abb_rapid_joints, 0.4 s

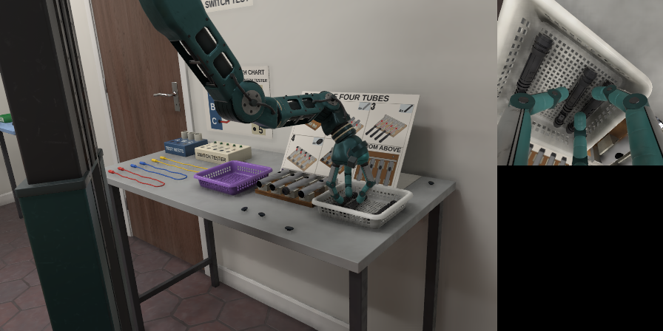R joints -25 26 60 -40 -77 -99, 523 128 45, 0 0 -100, -64 77 0, 39, tips 0 -28 152, 24 14 152, -24 14 152. Torso joints 788. Base. Camera 90 -818 458, 17 94 -29, 98 -20 -8
MoveAbsJ [-24.6,25.6,60.3,-39.5,-77.4,-99.1], vmax, fine, tool0;
g_MoveTo 39.3;
Set_thumb [0.0,-27.8,152.3];
Set_index [24.2,14.0,152.4];
Set_middle [-24.3,14.0,152.2];
Set_torso [788.4];
Set_base [0.0,0.0,0.0];

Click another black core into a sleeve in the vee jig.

MoveAbsJ [-24.2,27.2,52.5,-40.6,-72.2,-95.2], vmax, fine, tool0;
g_MoveTo 39.0;
Set_thumb [0.0,-27.9,152.3];
Set_index [24.3,14.1,152.3];
Set_middle [-24.4,14.1,152.1];
